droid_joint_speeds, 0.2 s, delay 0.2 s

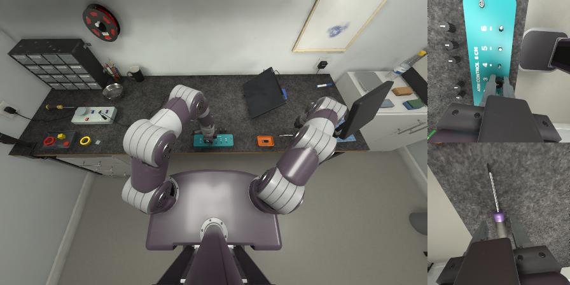R joints 38 69 16 54 -11 36 -120, 465 -540 58, 1 -14 -99, 100 1 0, 50. L joints -24 39 49 76 13 15 -86, 399 19 49, 0 -7 -100, -99 13 -1, 16. Torso joints 752. Base. Head 0 64. Camera 3 -2 856, 44 0 -90, 0 -100 0

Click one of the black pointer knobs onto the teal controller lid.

[0.00, -0.01, 0.00, 0.00, 0.00, 0.00, 0.00, 0.46, 0.00, 0.00, 0.00, 0.00, 0.00, 0.00, 0.00, 1.00, -0.002, 0.000, 0.000, 0.00, 0.00, 0.00]
